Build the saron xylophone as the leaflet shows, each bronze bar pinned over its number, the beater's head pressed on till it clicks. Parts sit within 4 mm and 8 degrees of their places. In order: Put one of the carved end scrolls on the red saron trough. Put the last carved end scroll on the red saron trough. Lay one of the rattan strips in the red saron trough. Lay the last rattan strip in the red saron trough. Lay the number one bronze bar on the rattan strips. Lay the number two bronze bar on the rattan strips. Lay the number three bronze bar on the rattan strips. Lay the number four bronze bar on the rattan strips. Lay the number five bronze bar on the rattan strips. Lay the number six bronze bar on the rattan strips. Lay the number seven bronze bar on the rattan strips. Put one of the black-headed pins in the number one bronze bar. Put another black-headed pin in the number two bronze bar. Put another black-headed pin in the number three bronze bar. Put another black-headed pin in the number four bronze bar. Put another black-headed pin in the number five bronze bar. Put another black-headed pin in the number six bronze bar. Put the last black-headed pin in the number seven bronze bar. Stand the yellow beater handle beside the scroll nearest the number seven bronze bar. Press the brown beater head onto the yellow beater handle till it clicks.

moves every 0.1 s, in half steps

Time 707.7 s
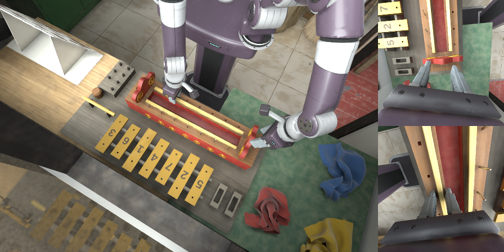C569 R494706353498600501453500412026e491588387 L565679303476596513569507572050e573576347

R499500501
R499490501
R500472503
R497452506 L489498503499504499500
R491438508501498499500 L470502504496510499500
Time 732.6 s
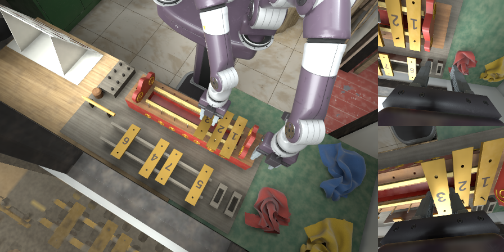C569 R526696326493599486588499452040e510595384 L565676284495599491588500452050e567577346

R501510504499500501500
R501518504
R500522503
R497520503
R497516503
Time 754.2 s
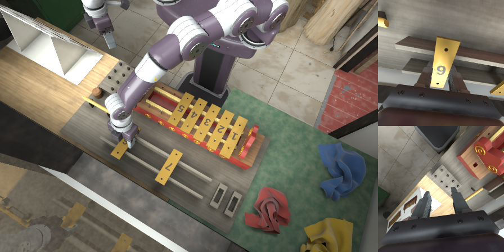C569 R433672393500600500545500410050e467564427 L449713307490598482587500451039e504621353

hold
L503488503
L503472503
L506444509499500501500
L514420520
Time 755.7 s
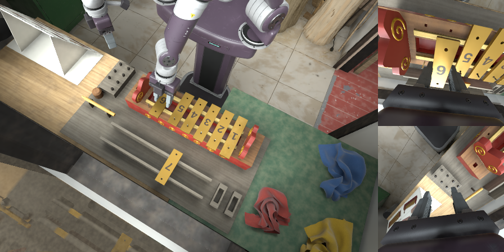C569 R433672393500600500545500410050e467564426 L485695344489598482588501453040e523580373

L536506534
L521512519
L508510509
L503504503
hold
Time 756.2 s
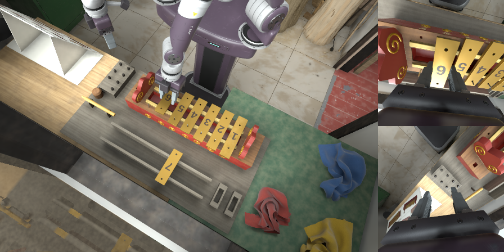C569 R433672392500600500545500410050e467564426 L488698347490598482588501453040e524580374

hold
hold
hold
L500502500
L500508497499500499500
L500510497
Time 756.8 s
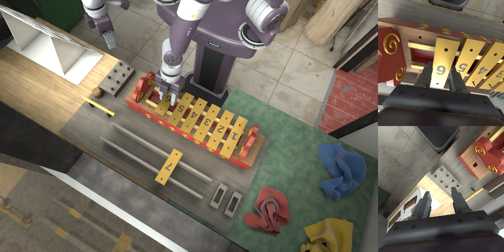C569 R433672393500600500545500410050e467564426 L488699347491598482588500453040e524581374

L500510500500500500500
L503514503
L503518503
L501516501
L503512500
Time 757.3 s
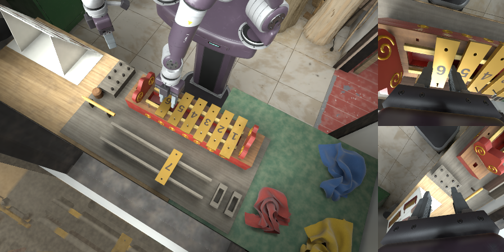C569 R433672393500600500545500410050e467564426 L488704347490598482588500453040e522585373

hold
hold
L503496503
hold
L501500501500500500514
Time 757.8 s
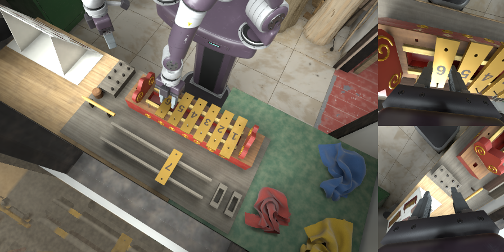C569 R433672393500600500545500410050e467564426 L488705347490598482588500453040e521586373

L501498501500500500510
hold
hold
L504496501
L504480504
L507462504
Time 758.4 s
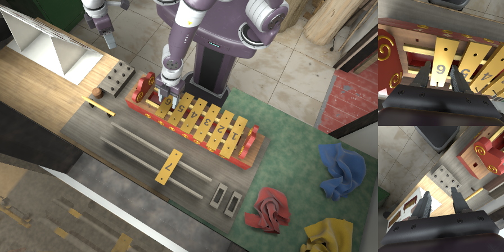C569 R433672393500600500545500410050e467564426 L488703347491598482588500453050e522585373

L506458489
L508464465501500499500
L510480427
L509492397503502500500
L510498376504502499500
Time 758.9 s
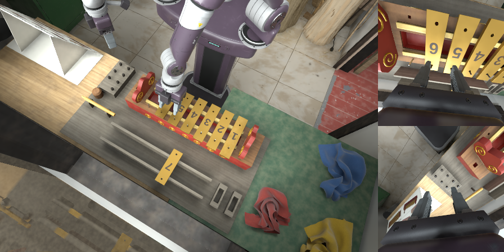C569 R433672393500600500545500410050e467564426 L489696333491598484588500452050e525581366

L510496367
L511496364501500499500
L511496364
L510500376500500500500
L509506391500500500500
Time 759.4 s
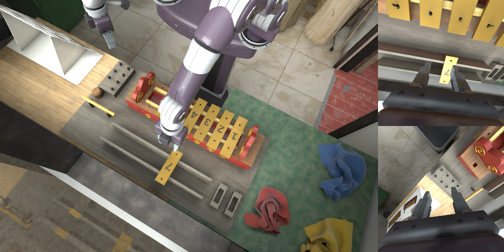C569 R433672393500600500545500410050e467564427 L491696299492599487587501451050e527592347

L507522421
L505536451499500499500
L502538476
L500528492
L500514500
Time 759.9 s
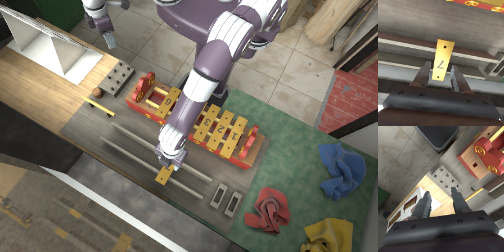C569 R433672393500600500545500410050e467564427 L492704286493599488587500451050e527603339

hold
hold
hold
hold
L501510499
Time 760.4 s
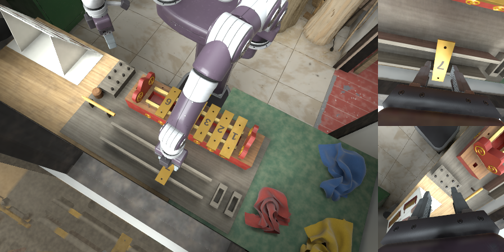C569 R433672393500600500545500410050e467564427 L492705286493599487587500451050e527603339

L500522497499500501500
L500528497
L499526496
L500522497
L500514497499500501500
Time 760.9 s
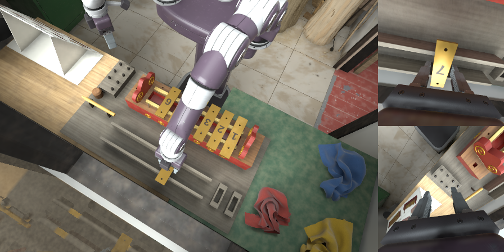C569 R433672393500600500545500410050e467564427 L491712285492599487587500451050e526609337

L500506500
L501500501
hold
hold
L501500501500500500460
L501500501500500500460
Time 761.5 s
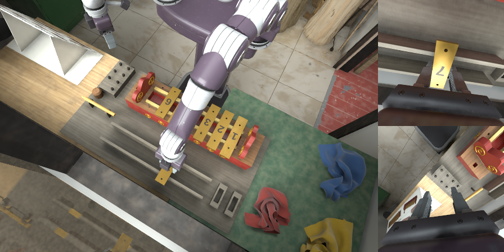C569 R433672393500600500545500410050e467564427 L491712285492599486587501451039e526609337

L501498501500500500460
hold
L503488503
L503468503
L504440510
L510414524
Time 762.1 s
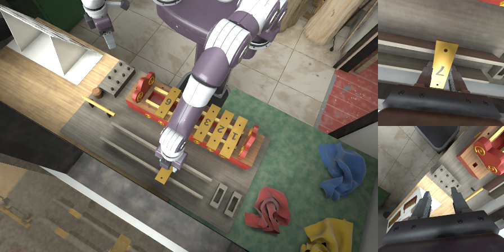C569 R433672392500600500545500410050e467564427 L492707285492599486587501451040e527605338

L502416548
L482440573
L460468597
L446488611
L439496618
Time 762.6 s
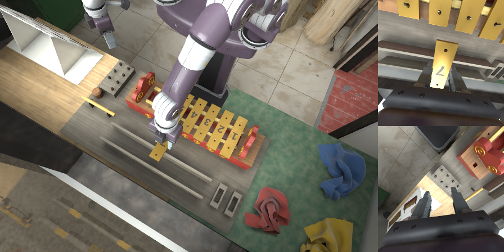C569 R433672393500600500545500410050e467564427 L485694305492599486587500451040e525590351

L439498624501498499500
L440498625
L446498625
L463498620
L493498610
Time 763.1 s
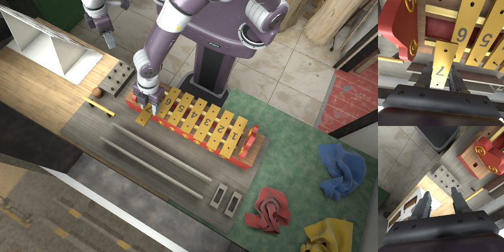C569 R433672393500600500545500410050e467564426 L472695334493599486588500452040e516586369

L514498595
L526498575
Re500502500 L523502553e498486521
L514510528
L505512511
